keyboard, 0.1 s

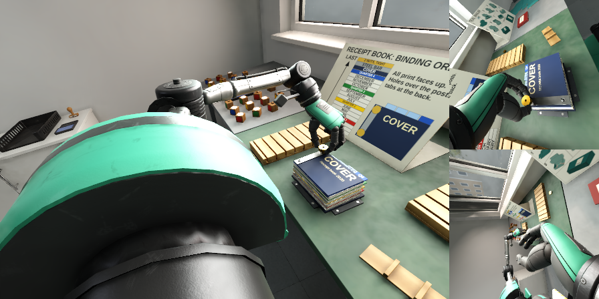R 361 114 -102, -55 -25 80, 56 60 57, 19, tips 15 30 124, 24 64 125, 6 64 125, -10 40 66, -22 39 59. L 220 408 490, 0 100 1, -70 -1 72, 19, tips 14 -30 124, 25 -64 126, 7 -64 125, -10 -42 59, -21 -41 54. Base. Head 73 34. Camera 1250, -11 60 80, 98 18 0

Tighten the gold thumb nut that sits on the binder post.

R> x1 L> r1 e4 x15 thumb 1 4 1 index 1 -4 0 middle 0 -2 0 ring 0 1 0
